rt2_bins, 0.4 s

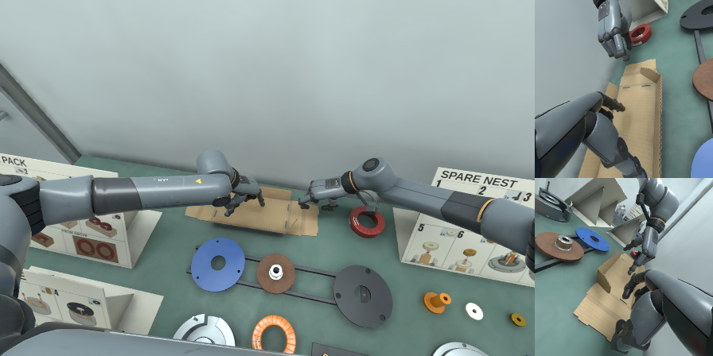R 530 -99 63, 1 16 -99, 5 99 16, 22, tips 17 19 108, 26 73 109, 6 44 75, -13 40 67. L 509 118 65, -12 17 -98, -59 78 21, 71, tips 17 13 122, 29 -105 124, 6 -44 75, -13 -40 67. Base. Head 6 52. Camera 125 8 717, 61 6 -79, 10 -99 0

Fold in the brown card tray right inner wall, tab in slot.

0 126 117 95 124 128 128 195 128 128 128 128 128 128 128 128 128 128 128 128 119 126 126 128 127 177 67 128 128 128 128 128 128 128 128 128 128 128 128 128 128 128 128 128
